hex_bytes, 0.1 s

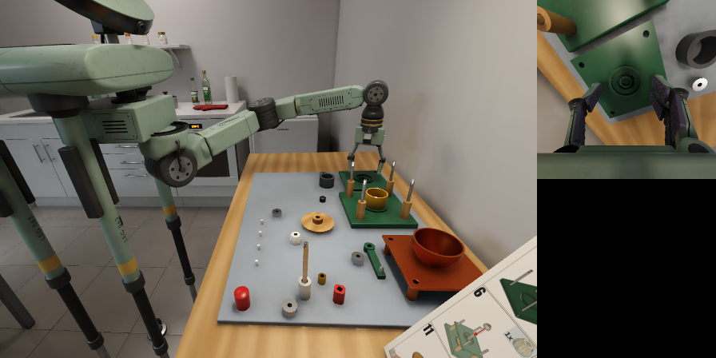R 316 355 764, 0 100 0, -89 0 45, 78. Base. Camera 429, -2 45 89, 100 4 0

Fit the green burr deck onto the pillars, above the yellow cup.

7FE7FA8278038007F059F800800800
